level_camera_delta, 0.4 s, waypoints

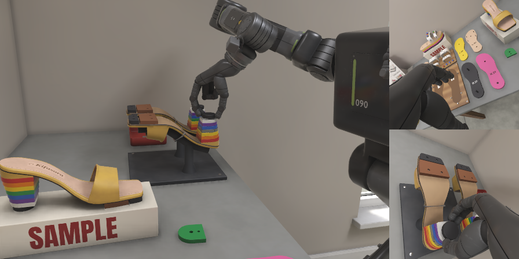R 38 178 809, -2 100 0, -89 -2 46, 34, tips 15 22 124, 24 72 125, 7 70 125, -10 40 66, -21 39 60. L 271 28 381, 0 100 0, 94 0 33, 96, tips 15 12 123, 21 -106 124, 4 -106 125, -13 -107 122, -28 -104 102. Base. Camera 343, 0 27 96, 100 -1 0

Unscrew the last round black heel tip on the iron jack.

R499499500501489500495t500500500i500495500m500500500r500500500l500500500 L500500500500500500500 B500500500
